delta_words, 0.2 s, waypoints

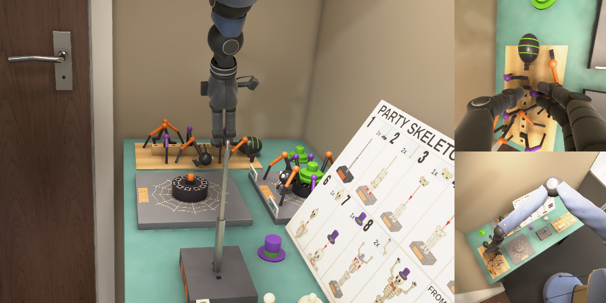R 12 400 1115, 1 94 35, 21 34 -92, 22, tips 0 -23 177, 15 22 178, -15 22 178. Base. Camera 1276, 3 37 93, 100 -8 0

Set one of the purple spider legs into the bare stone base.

R right 0 close 5t500505500i500496500m500496500 B500500500
